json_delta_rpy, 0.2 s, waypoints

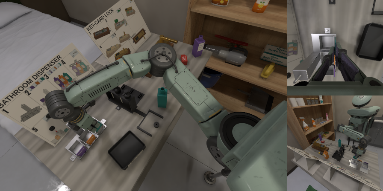R 638 329 872, 4 -12 -99, -94 -33 0, 2. Base. Camera 258 271 1509, 48 -28 -83, -61 -79 -9

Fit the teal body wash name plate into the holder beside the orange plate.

{"arm": {"position": {"x": 2.7, "y": 0.8, "z": -12.3}, "rotation": {"roll": 0.3, "pitch": 0.0, "yaw": 0.1}, "grip": 0.00}, "base": {"forward": 0.0, "left": 0.3, "turn_left": 0.0}}
